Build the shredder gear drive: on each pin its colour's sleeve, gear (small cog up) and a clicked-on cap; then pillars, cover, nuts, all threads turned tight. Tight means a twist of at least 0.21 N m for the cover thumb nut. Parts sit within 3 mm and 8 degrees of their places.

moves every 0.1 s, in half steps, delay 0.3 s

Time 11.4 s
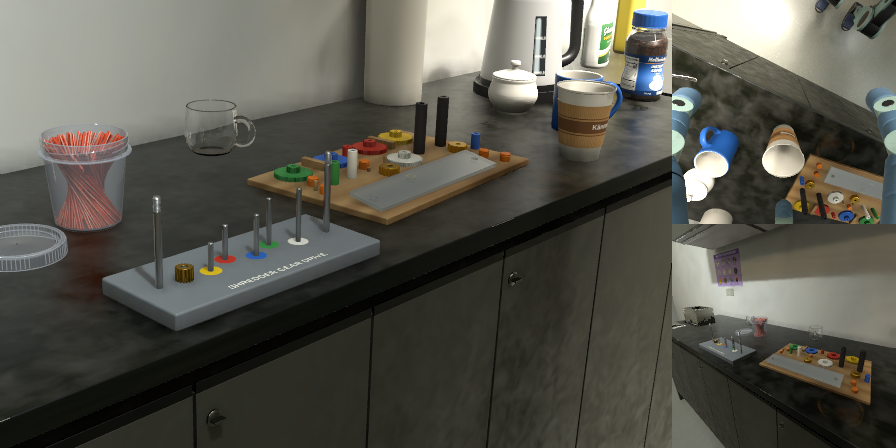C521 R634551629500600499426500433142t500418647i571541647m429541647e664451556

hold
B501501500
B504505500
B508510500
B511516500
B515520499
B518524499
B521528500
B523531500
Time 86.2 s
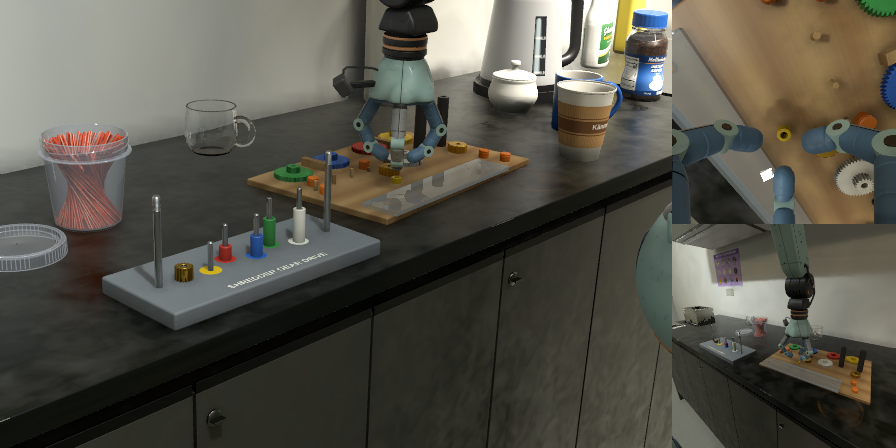C521 R525607592500600500510500600032t500473633i520512632m481511633e563472560

Rt500499500
Rt500501499i496498499m504498498
R500506500i499499499m502499499
R501516498t500504499i497498498m504498498
R500522500t500502501i501501501m498501501
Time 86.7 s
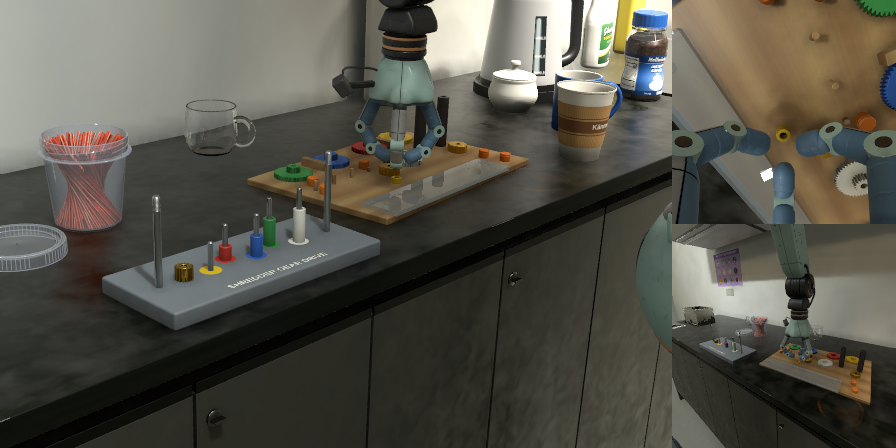C521 R525607592500600500510500600023t500478633i516510632m484509633e563472560

R500526500t500501501
R500522500
R500514500
R500510500
R500508500
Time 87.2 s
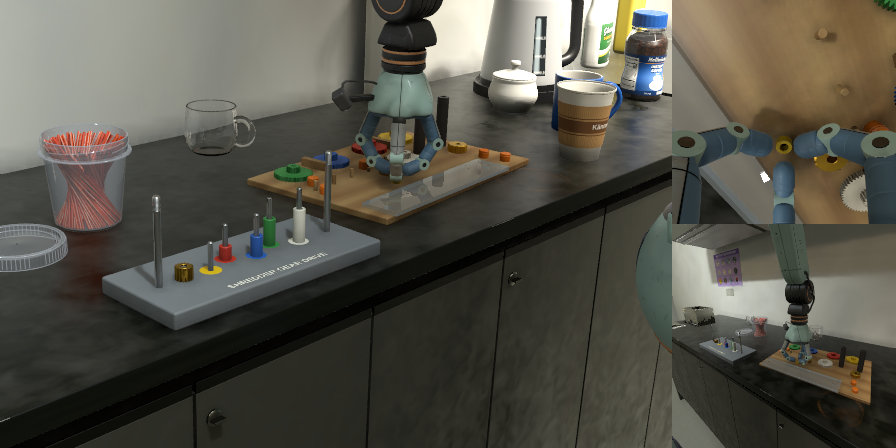C521 R525612592500600500510500600020t500481633i515509632m485509633e561475561

hold
hold
hold
Rt500505500i496497500m504497500
hold
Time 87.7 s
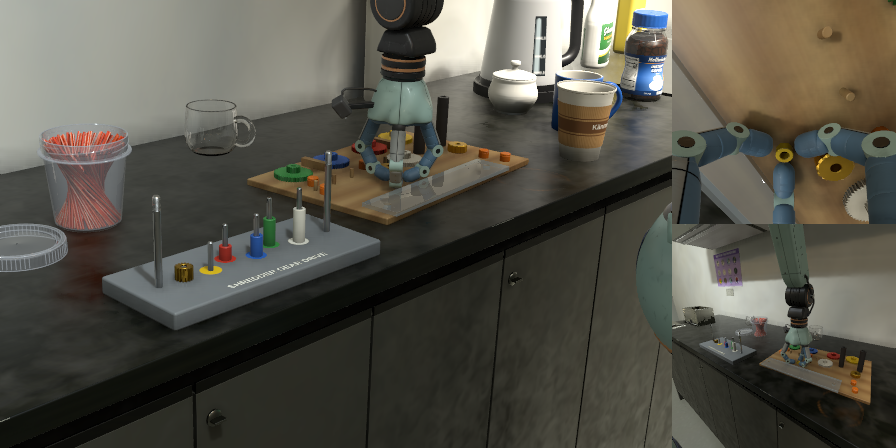C521 R525614592500600500510500600021t500481633i516509633m484509633e560477562

Rt500505500i496497500m505497500
Rt500504500i495497500m505498500
Rt500499500i499500500m501500500
Rt500501498i497498497m503499497
Rt500503497i495497496m505498496
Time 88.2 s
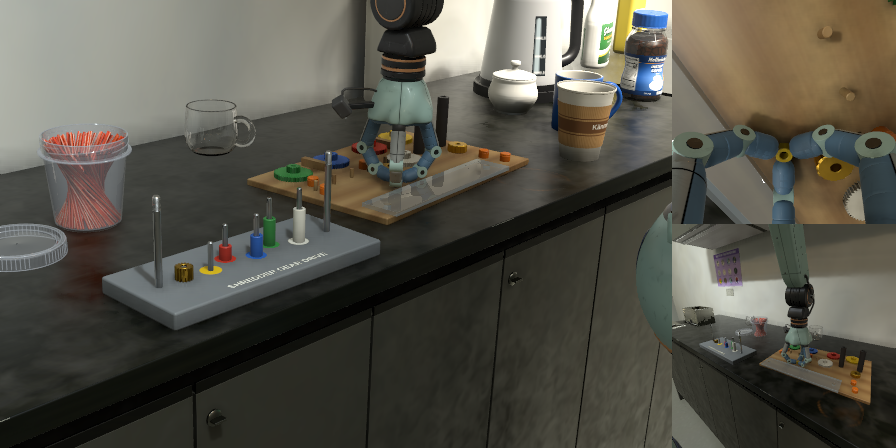C521 R525614592500600500510500600012t500486633i512507633m488507633e560477562

hold
Rm504498498
Rt500502499i496498498
hold
R500492500
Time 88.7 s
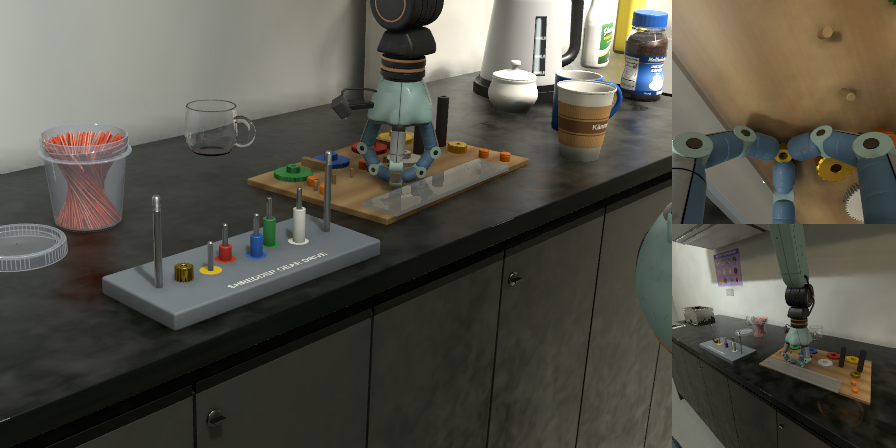C521 R525614592500600500510500600010t500487632i511506632m489506632e560477562

R501482498
R496470492
R490460484
R479452466500502500500
R468452448
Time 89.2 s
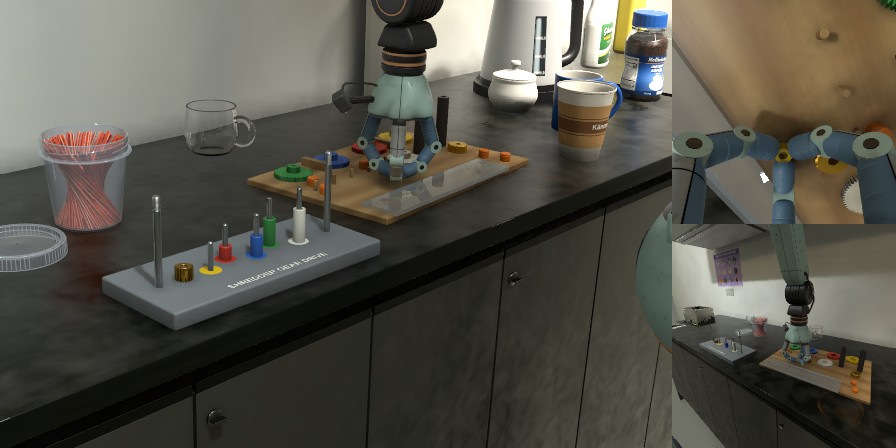C521 R525611591500600500510500599010t500487632i511506632m489506632e561475561

R459454432498502499500
R453458424498504499500
R452464420500506500500
R451468417500506500500
R450472419
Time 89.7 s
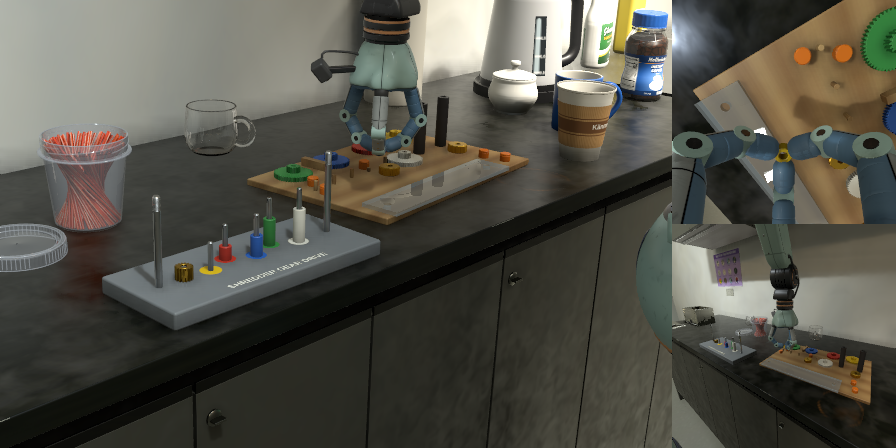C521 R516599578500600500512500599010t500487632i511506632m489506632e563467552

R448474418497504501500
R447474416497506501500
R451476417498506499500
R447478416500506500500i496498497m503497498
R447482416499506502500
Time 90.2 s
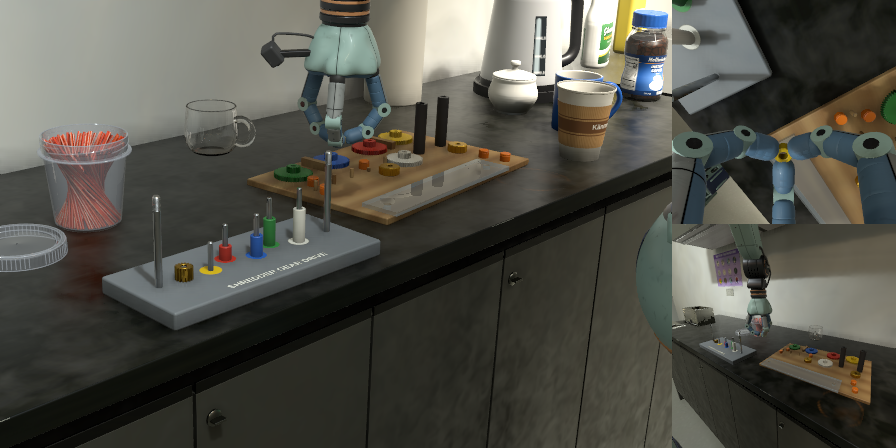C521 R503590556500600500517500599010t500487632i511506632m489506632e560464539

R448484414497506501500
R448488414498504499500
R448494414498504499500
R448500414499504502500
R448508414499504502500
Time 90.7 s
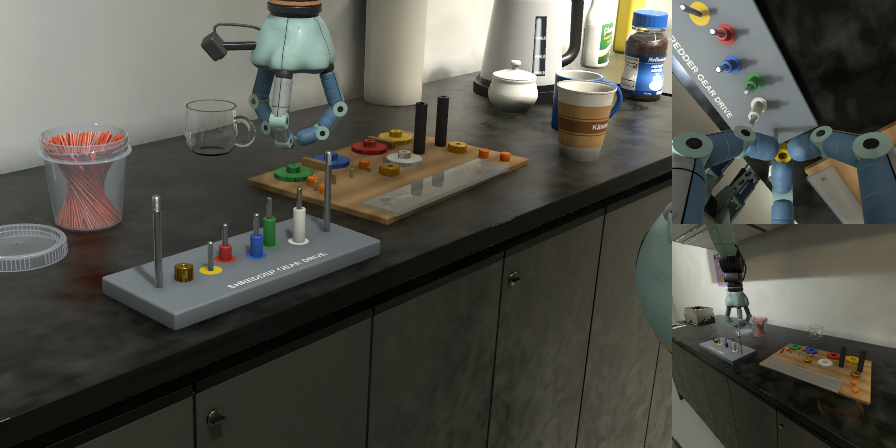C521 R488585532500600500522500598010t500487632i511506632m488505632e555464529

R450520419498504499500
R457536432498504499500
R466548447
R477550466499502502500
R489546482
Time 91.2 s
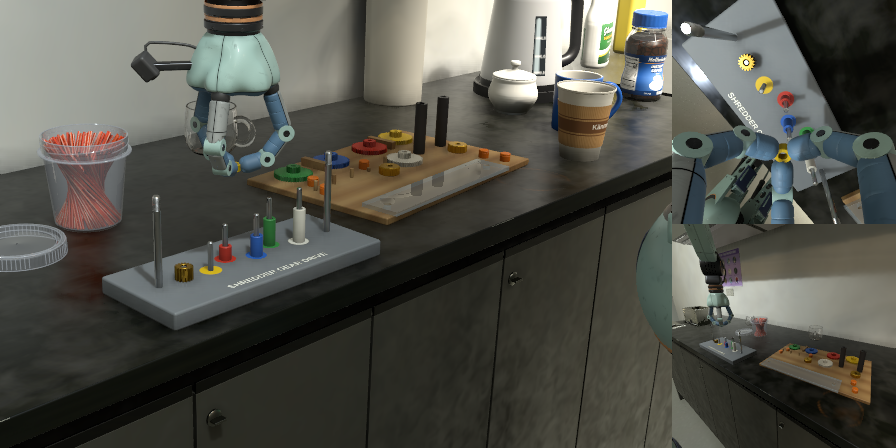C521 R474588509501600500526500597010t500487632i511506632m488505632e545472518

R496536492
R499524497
R498510499i498497498
hold
hold
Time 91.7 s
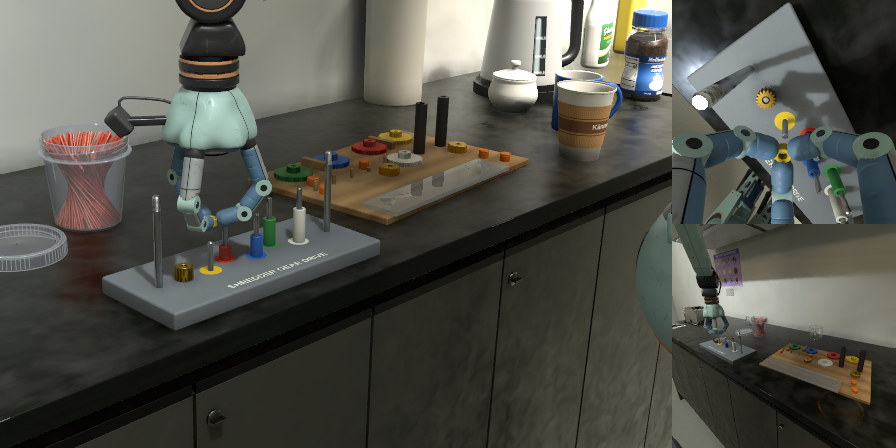C521 R470599503500600500527500596010t500487632i511506632m488505632e538481513

R501506503
R501512504
R501514503
R500514500
R500512500
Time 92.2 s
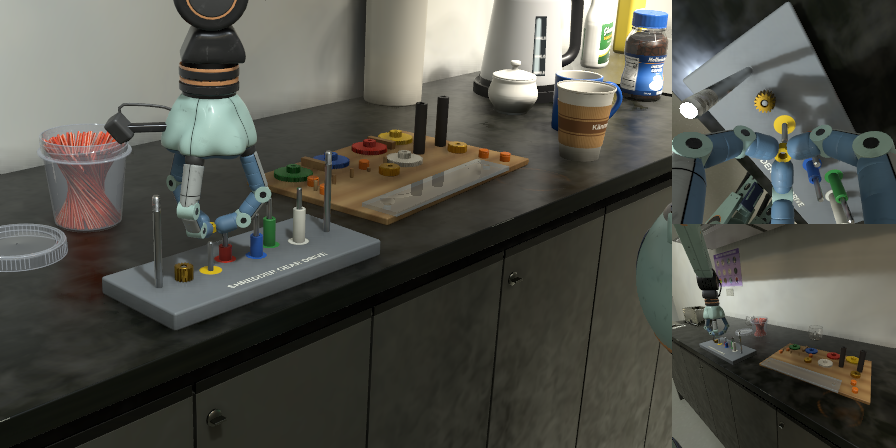C521 R470601503500600500527500596010t500486632i511505632m488505632e537482513

R500512500
R500514500
R500516500
R500520500
R500524500
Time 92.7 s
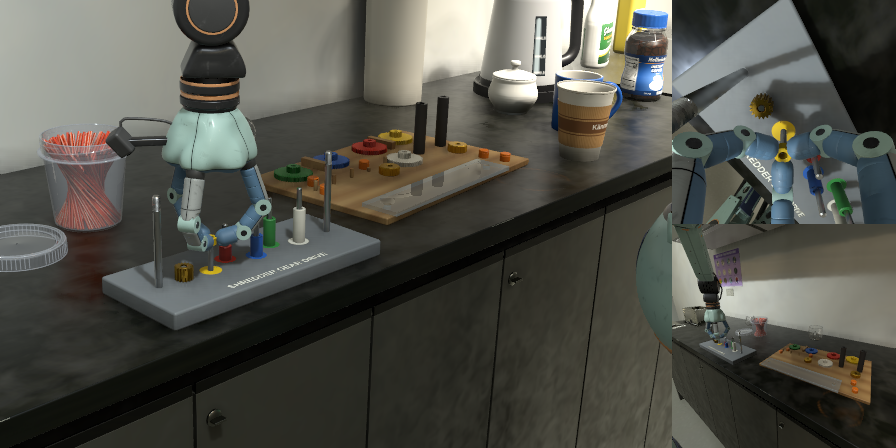C521 R470605503500600500527500596010t500486632i511505632m488505632e536484513

R497524501
R500522500
R500514500
R500508500
hold
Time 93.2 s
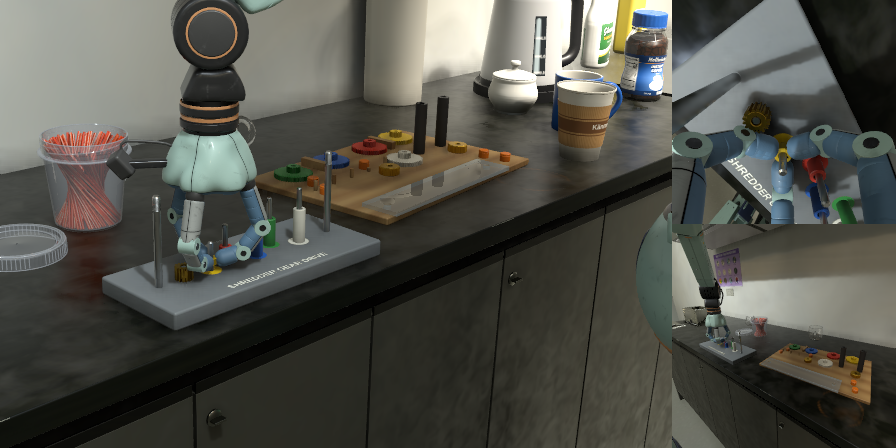C521 R470611503500600500527500596010t500486632i511505632m488505632e533488513

hold
Rt500501499i498499499m502499499
Rt500500501i499500500m500500501
Rt500498500i502501500m498501500
Rt500496500i504502500m496502500
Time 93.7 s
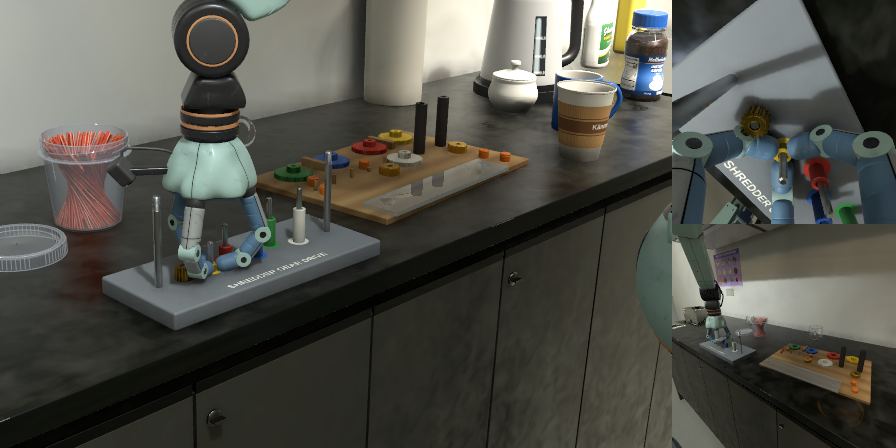C521 R470612503500600500527500596010t500486632i511505632m488505632e533489513

Rt500492500i507504500m493504500
Rt500492501i507505501m493505501
Rt500493501i507505501m493506501
Rt500495501i505504501
Ri504503501m496504501
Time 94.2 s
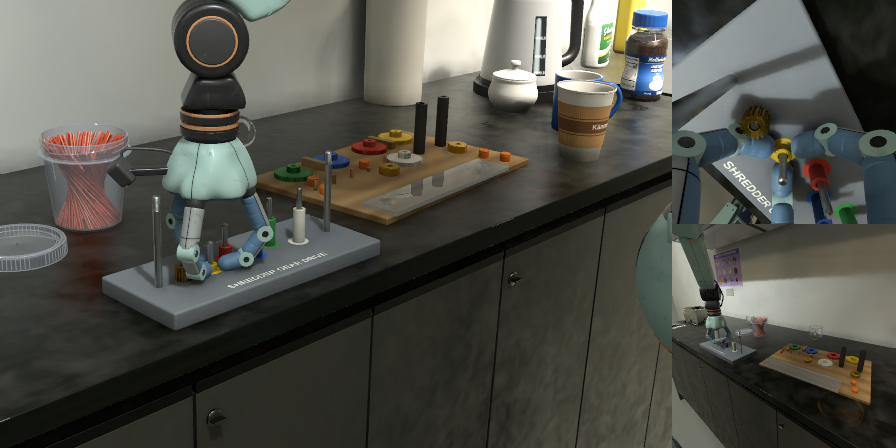C521 R470612503500600500527500596019t500481631i515508631m485507631e533489513

Rt500499501
R500496500t500504500i498499500m502499500
R500482500t500506499i495497498m505497498
R500464500m505497498
R500446500
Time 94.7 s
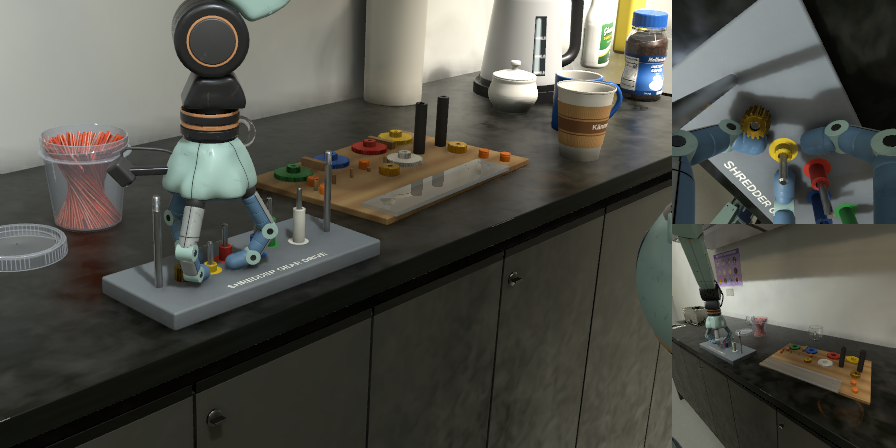C521 R470612503500600500527500596031t500476632i520512632m480512632e533489513

R508436515t500498501i502501502m498501502
R518436543500498500500
R528446570500496500500m498501502
R535464589501494498500t500499501
R540480599501492498500
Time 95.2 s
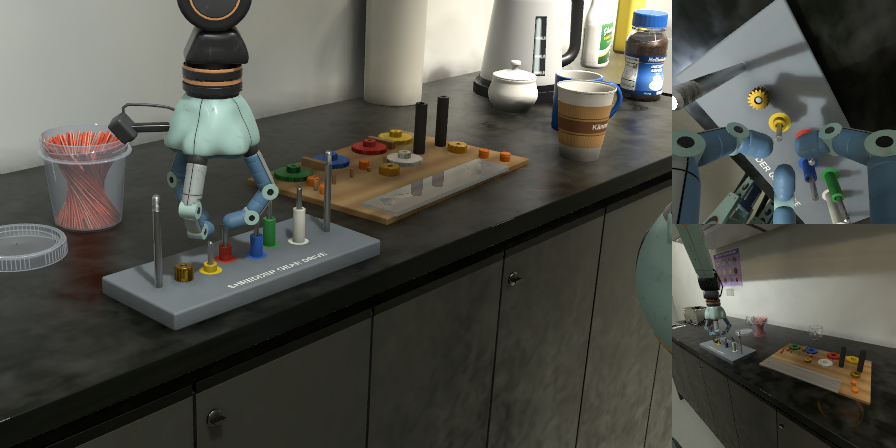C521 R471599505500600500527500596023t500481632i517509631m483510631e537482514

R540490599500492500500
R540494599500492500500
R540498599501492498500
R539502601503492499500
R539502601503490499500
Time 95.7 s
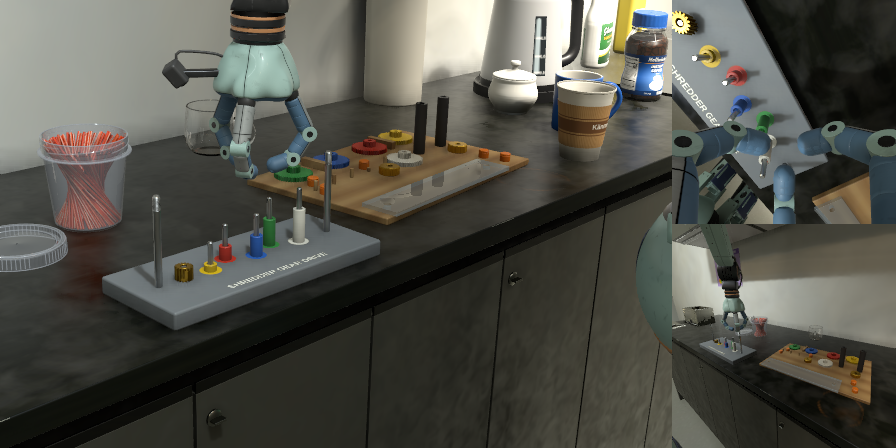C521 R481592531499600499520501598026t500479633i518510632m482511632e547472526

R540504599501490498500
R541504601500490500500
R540504599502490501500
R539504601503488499500
R537506600503488499500
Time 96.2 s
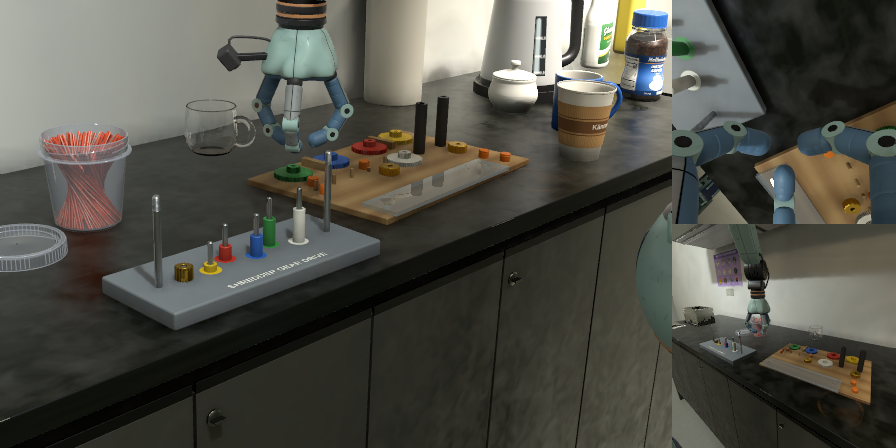C521 R492592558500600499512501599026t500479633i518510632m482511632e553470539

R539506601502490501500
R540504599500490500500
R540504599501490498500
R540506599503490499500
R539506601502490501500
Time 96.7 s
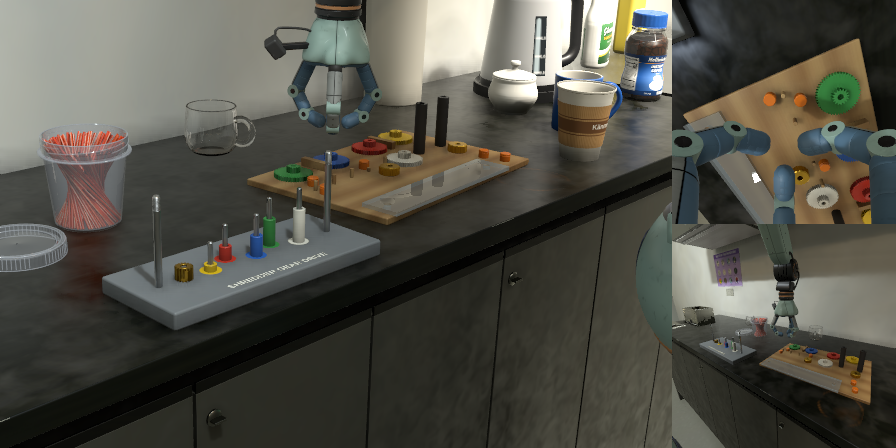C521 R503593586499600500501500600026t500479633i518510632m482511632e558471551

R539508601500492500500
R540508599502492501500
R540510599503492499500
R538514598503492499500
R535518593500494500500
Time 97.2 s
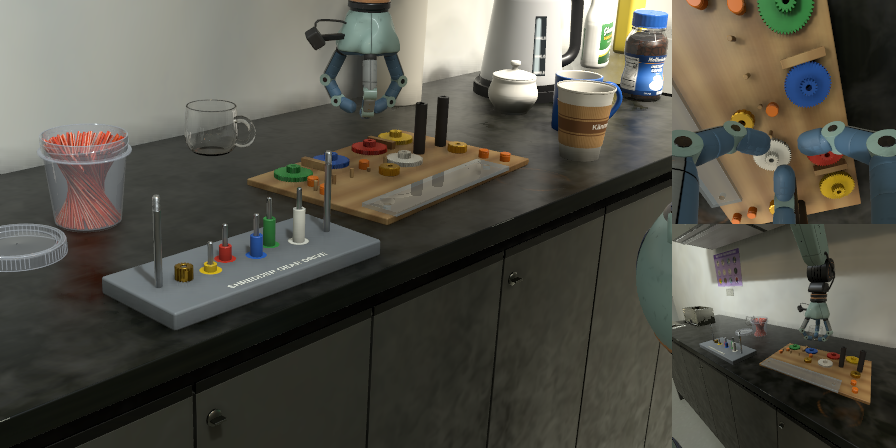C521 R514595614500600499492501600026t500479633i518510632m482511632e562477565

R534518584500496500500
R528522570502496501500
R521524553
R515526538
R508522521
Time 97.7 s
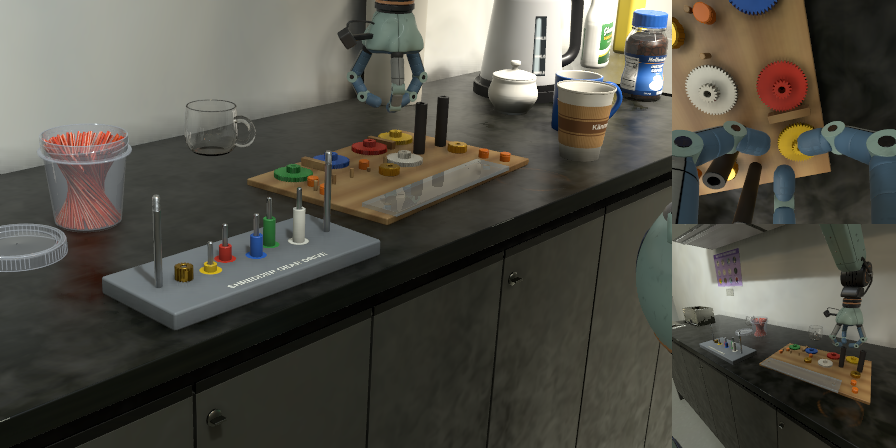C521 R524600639500600499486501599026t500479633i518510632m482511632e566489578

R503514509
R499506502
hold
hold
hold
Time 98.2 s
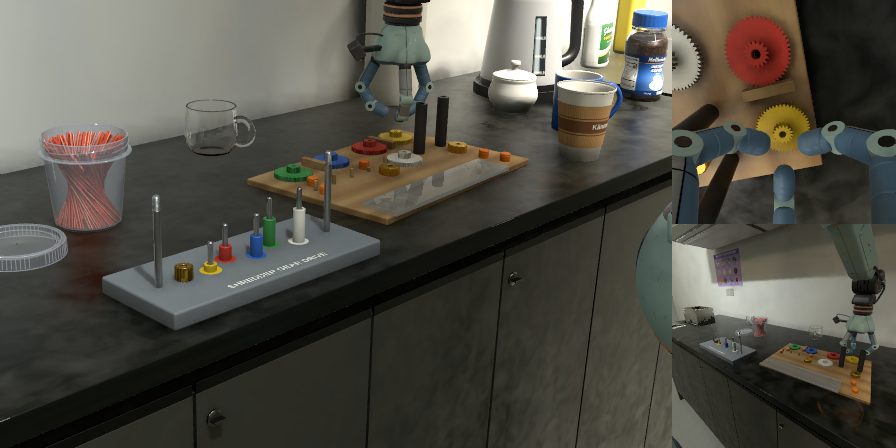C521 R527605647500600500485500599026t500479633i518510632m482511632e567496584

R501508498
R501516498
R501522498
R500524500
R500522500
R500518500
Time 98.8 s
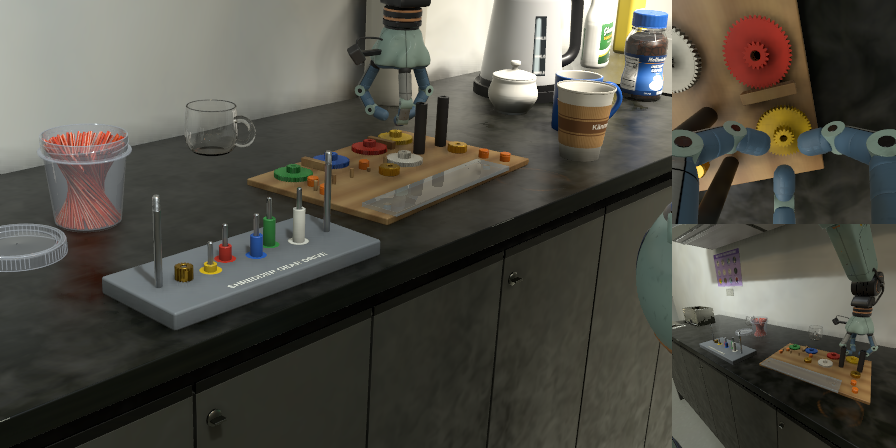C521 R527607646500600500485500599026t500479633i518510632m482511632e567497584

R500512500
R500506500
hold
hold
Rt500505500i496498500m504497500
